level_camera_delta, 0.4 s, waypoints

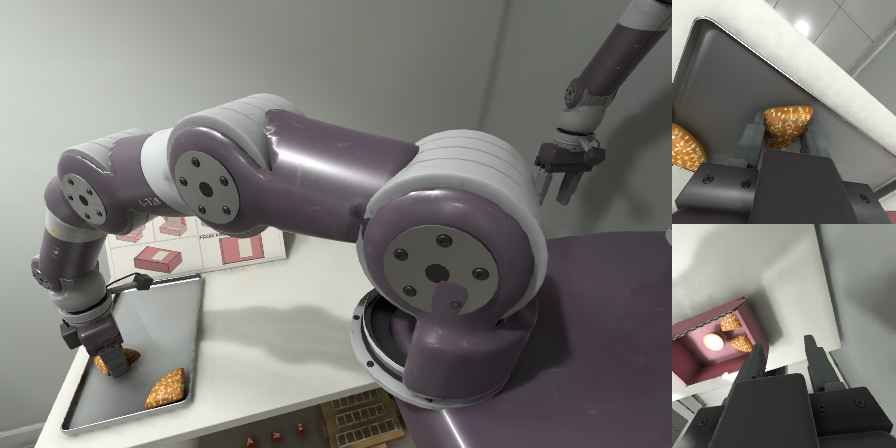R 477 350 664, 0 100 0, 100 0 7, 50. L -414 539 395, -2 100 1, -65 -2 76, 45. Base. Camera 1418, 0 53 85, 100 1 0

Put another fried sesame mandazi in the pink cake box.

R500500500 L500427500501500501499 B500500500
